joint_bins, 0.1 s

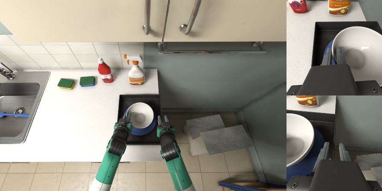R joints -17 12 70 -22 -35 30, 497 -107 992, 77 0 -64, 0 -100 -1, 26. L joints -16 15 65 -15 -32 28, 512 87 994, 76 -8 -64, 0 -99 12, 11. Torso joints 507. Base. Head 0 63. Camera 263 0 1724, 45 0 -89, 0 -100 0

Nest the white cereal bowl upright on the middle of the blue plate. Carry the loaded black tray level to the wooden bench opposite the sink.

128 128 128 128 128 128 83 127 129 124 121 129 135 1 128 128 128 128 128 128
